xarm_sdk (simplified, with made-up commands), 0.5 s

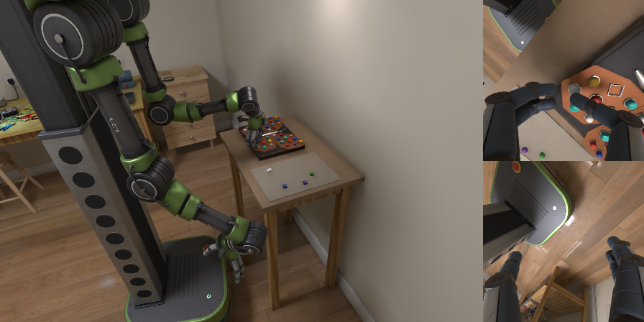R 257 -248 631, -29 8 -95, 73 -63 -28, 126, tips 0 -75 146, 12 74 147, -12 74 147. L 462 185 829, -9 -13 -99, 58 80 -16, 17, tips 0 17 129, 12 -17 131, -12 -17 130. Base. Camera 329 -868 1505, 5 81 -58, 99 -12 -9
right.set_servo_cartesian([256.9, -247.7, 631.4, -163.8, 7.0, 51.3])
right.set_gripper_position(850)
right.move_thumb(0.0, -74.8, 145.6)
right.move_index(11.5, 73.6, 146.7)
right.move_middle(-11.5, 73.6, 146.7)
left.set_servo_cartesian([461.8, 184.9, 829.1, -171.1, 0.1, 144.1])
left.set_gripper_position(114)
left.move_thumb(0.0, 17.3, 129.2)
left.move_index(11.5, -16.9, 130.6)
left.move_middle(-11.5, -16.6, 130.1)
base.move(0.0, 0.0, 0.0)

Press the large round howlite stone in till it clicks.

right.set_servo_cartesian([256.9, -247.9, 631.3, -163.8, 7.0, 51.3])
left.set_servo_cartesian([458.9, 181.5, 809.8, -169.8, 0.0, 144.1])
left.set_gripper_position(119)
left.move_thumb(0.0, 18.0, 129.3)
left.move_index(11.5, -16.4, 130.4)
left.move_middle(-11.5, -16.3, 130.0)
base.move(0.0, -0.1, 0.0)
